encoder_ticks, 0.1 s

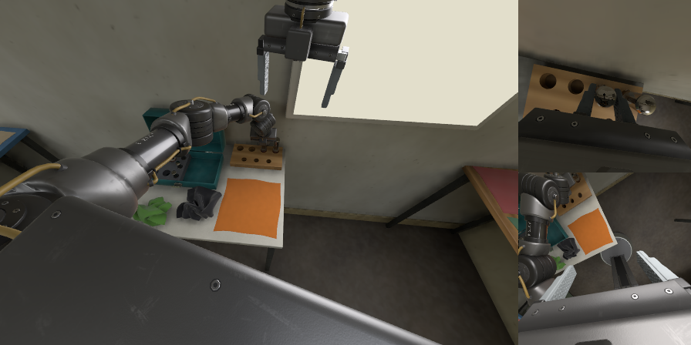R joints 152 -15 -130 85 -27 62 -154, 450 75 534, 0 0 -100, 0 -100 0, 110. L joints 70 14 -89 45 -53 -27 127, 728 221 84, 41 10 -91, 25 -97 0, 31. Torso joints 875. Base. Head 20 55. Camera 118 25 740, 54 20 -82, 34 -94 0
3773,1874,567,3019,1737,2756,295,110,2846,2202,1039,2556,1441,1736,3492,31,875,0,0,2048,2275,2673

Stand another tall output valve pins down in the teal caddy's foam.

3773,1873,567,3018,1738,2757,295,110,2846,2203,1040,2558,1439,1737,3493,29,875,0,0,2048,2276,2673
